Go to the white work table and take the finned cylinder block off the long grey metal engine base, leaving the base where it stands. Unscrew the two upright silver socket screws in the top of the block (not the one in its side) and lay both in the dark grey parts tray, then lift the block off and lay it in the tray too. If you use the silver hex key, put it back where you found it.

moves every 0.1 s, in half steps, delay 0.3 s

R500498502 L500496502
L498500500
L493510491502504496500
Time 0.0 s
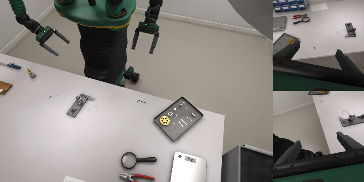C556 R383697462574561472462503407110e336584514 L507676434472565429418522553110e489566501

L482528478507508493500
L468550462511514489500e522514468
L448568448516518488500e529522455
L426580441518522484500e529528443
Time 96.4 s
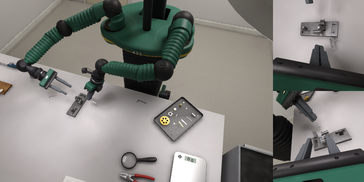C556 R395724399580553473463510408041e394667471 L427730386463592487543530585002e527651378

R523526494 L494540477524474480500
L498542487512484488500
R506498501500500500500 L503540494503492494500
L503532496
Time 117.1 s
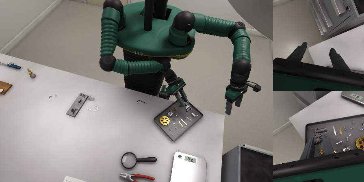C556 R574732380551567446428500431024e462673410 L629712360520594473419500441070e636656454

hold
R496496501 L498496502
L496496501
hold
hold
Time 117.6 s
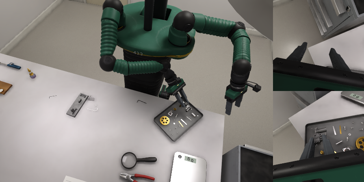C556 R574732379551567446428500431024e462673410 L629712360520594473419500441070e636656454

L499496504
hold
R499502504
R499516504
R499528504e511498498
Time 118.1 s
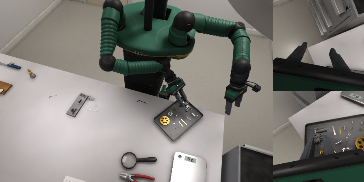C556 R573732379551567446428500431024e461673410 L629712360520594473419500441070e636656454

R497532504e513490494
R497530504
R497526504
R499520504
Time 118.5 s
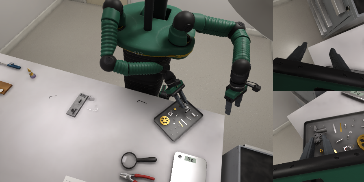C556 R573738380551567446428500431024e463673410 L629712360520594473419500441070e636656454

R499514504e509498497
R498508502e511490494
R498502500e509486494
R500500502e509488494
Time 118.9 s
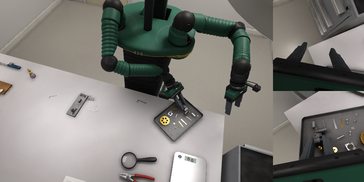C556 R573743380551567446428500431024e463675411 L629712360520594473419500441070e636656454

hold
hold
hold
hold
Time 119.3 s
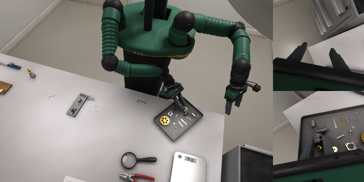C556 R573744380551567446428500431024e465672410 L629712360520594473419500441070e636656454

R500496502500500500510
R500496502500500500508
hold
hold
R498494502
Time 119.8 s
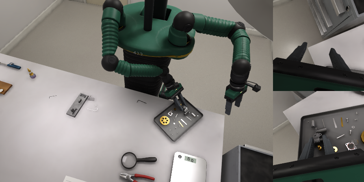C556 R573744380551567446427500431034e465672410 L629712360520594473419500441070e636656454

R498486502
R497476504
R500470502
R498468502500500500505
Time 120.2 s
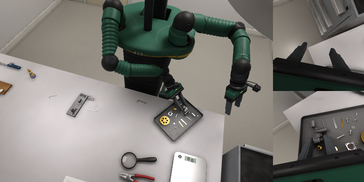C556 R573743380551567446428500431032e465672409 L629712360520594473419500441070e636656454

R486458500
R470448499500500500514
R452438494
R438434493500500500511
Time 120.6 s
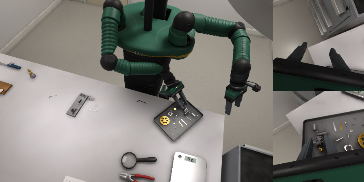C556 R572736380551567446428500431037e463668408 L629712360520594473419500441070e636656454

R432430492
R430430492500500500510
R430432492
R436436493
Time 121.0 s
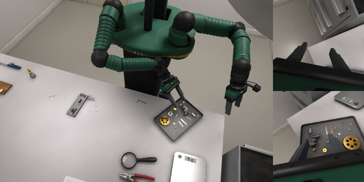C556 R562725378551567446428500431059e454661406 L629712360520594473419500441070e636656454

R460458495
hold
R498496502
hold
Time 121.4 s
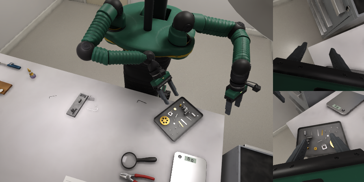C556 R549712377551567446428500431070e439650408 L629712360520594473419500441070e636656454

hold
hold
R500496502
hold
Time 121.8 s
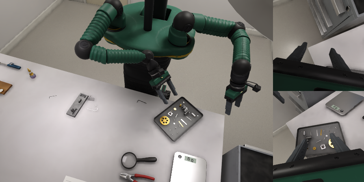C556 R548711377551567446428500431070e437648409 L629712360520594473419500441070e636656454

hold
hold
hold
hold
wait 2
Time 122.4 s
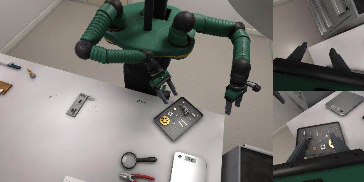C556 R549711376551567446428500431070e437648408 L629712360520594473419500441070e636656454

hold
hold
hold
hold
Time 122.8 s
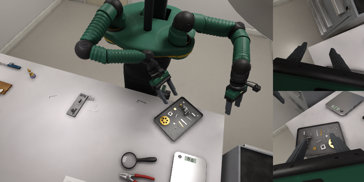C556 R549711376551567446428500431070e437648408 L629712360520594473419500441070e636656454

done
